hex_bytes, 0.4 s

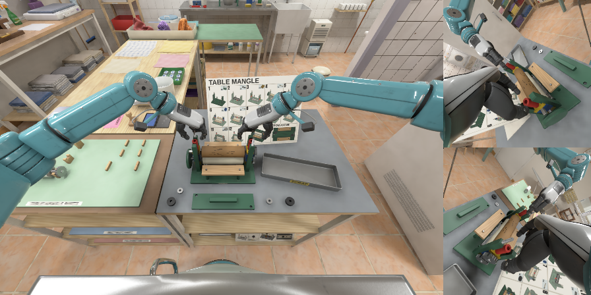R 105 402 385, 0 99 17, -100 0 1, 45, tips 15 6 124, 16 89 125, 6 44 74. L -92 402 384, 0 99 17, -100 -1 0, 20, tips 15 -22 124, 16 -71 125, 6 -44 75. Base. Head 0 50. Camera 596, 0 77 64, 100 0 0

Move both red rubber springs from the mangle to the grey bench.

8297FF8EC800800800C4380088980080175C8018008008008268008E7800800800C9D800800800800800800800800800800800800800800
